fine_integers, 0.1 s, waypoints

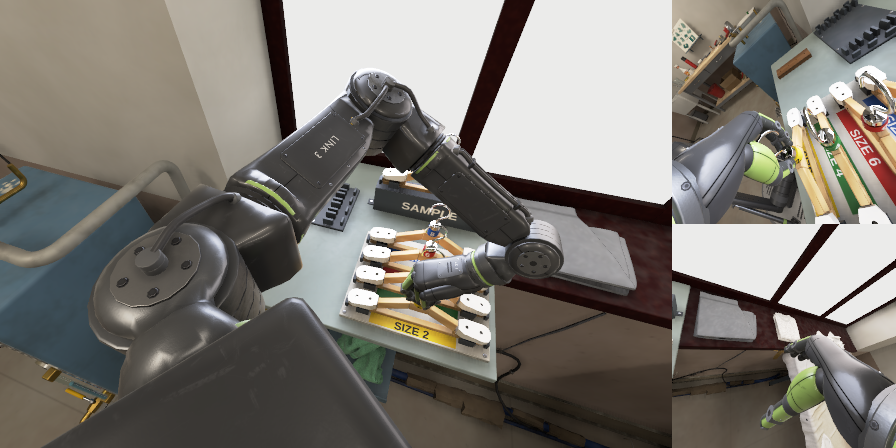R 579 -114 401, 0 0 -100, 100 0 0, 96, tips 15 -12 123, 21 106 124, 4 106 125, -13 107 122, -28 104 102. L 379 193 124, 0 0 -100, 69 -72 0, 16, tips 15 -32 124, 24 -63 125, 6 -62 124, -10 -43 56, -22 -42 51. Base. Head 54 48. Camera 72 64 649, 39 54 -74, 81 -59 0
57865,-11434,40057,-22207,-22202,38,9600,1494,-1203,12307,2111,10565,12424,395,10633,12532,-1255,10669,12163,-2815,10436,10223,37885,19348,12424,-29161,-11669,-6,1567,1531,-3172,12358,2438,-6292,12511,599,-6186,12414,-993,-4326,5561,-2166,-4184,5080,0,0,0,9438,8335

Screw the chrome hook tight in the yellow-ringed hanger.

57861,-11317,40012,-22215,-22209,23,9600,1492,-1200,12307,2112,10562,12425,393,10631,12533,-1256,10666,12164,-2816,10434,10224,37885,19348,12424,-30476,-7545,-43,52,1829,-6066,11156,2141,-4696,11918,555,-4981,11829,-1012,-4355,5540,-2100,-4162,5106,34,-26,-2,9434,8334
